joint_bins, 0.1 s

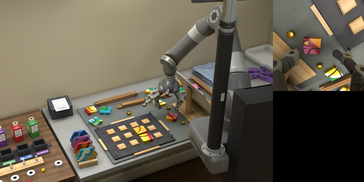R joints 13 47 30 105 -48 44 -33, 584 107 93, 0 1 -100, 48 88 1, 68, tips 0 -47 176, 30 125 157, 0 44 178, -30 125 157. Torso joints 836. Base. Camera -1204 769 1363, 82 -22 -52, -27 -96 -1

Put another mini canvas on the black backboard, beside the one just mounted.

130 129 127 128 128 126 127 114 128 128 128 128 128 128 128 128 128 128 128 128 128 128 128 128
